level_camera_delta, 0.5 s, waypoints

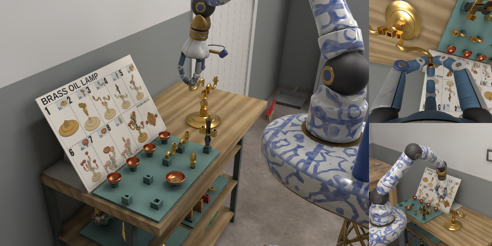R 29 501 1171, -13 99 2, -68 -7 -73, 10, tips 0 -12 146, 11 7 146, -12 8 147. Base. Camera 712, 1 49 87, 100 -1 0

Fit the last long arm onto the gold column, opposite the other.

R507522517491478492490t500516491i477491484m525486481 B500500500
